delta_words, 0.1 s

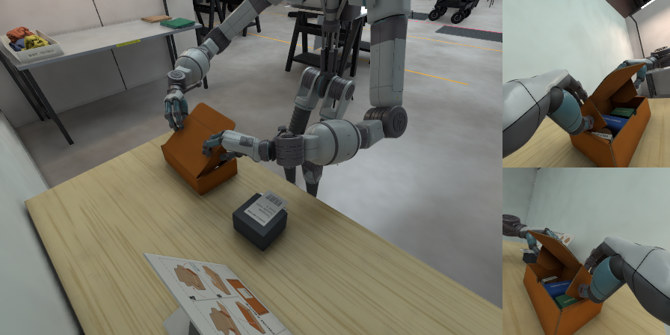R -275 515 814, 26 70 -66, -17 -64 -75, 35, tips 22 33 152, 30 87 154, 6 89 153. L -123 516 645, -65 69 32, 75 65 10, 32, tips 21 -35 151, 30 -88 154, 6 -87 153. Base. Camera 643, -1 67 74, 100 2 0

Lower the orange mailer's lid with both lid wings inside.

R left 1 down 1 near 1 tipaway 0 close 1t500501500i499500500m500499500 L left 1 down 2 near 1 tipaway 0 close 1t500499500i500503499m500501500 B500500500
